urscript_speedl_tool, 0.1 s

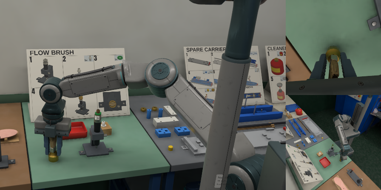R -246 694 1120, 0 100 0, 100 0 -3, 28. Base. Camera 730, 3 38 92, 100 -8 0

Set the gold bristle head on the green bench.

speedl(in_tool([0.000, -0.004, 0.003, 0.00, 0.00, 0.00]), a=5)
rq_move(138)
set_base([0.000, 0.000, 0.00])
